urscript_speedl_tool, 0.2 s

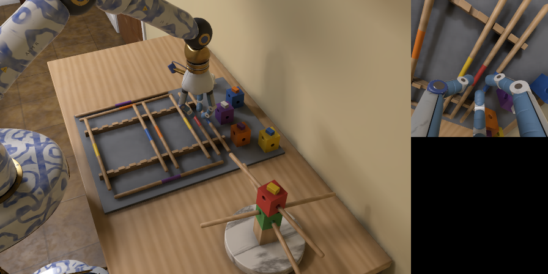R -22 744 898, 0 100 0, 91 0 41, 23, tips 0 -19 147, 17 10 147, -17 10 146. Base. Camera 807, 0 68 73, 100 0 0

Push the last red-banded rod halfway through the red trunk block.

speedl(in_tool([0.003, -0.001, 0.047, 0.00, 0.00, 0.00]), a=5)
rq_move(214)
set_thumb([0.000, 0.000, 0.000])
set_index([0.000, 0.000, 0.000])
set_middle([0.000, 0.000, 0.000])
set_base([0.000, 0.000, 0.00])
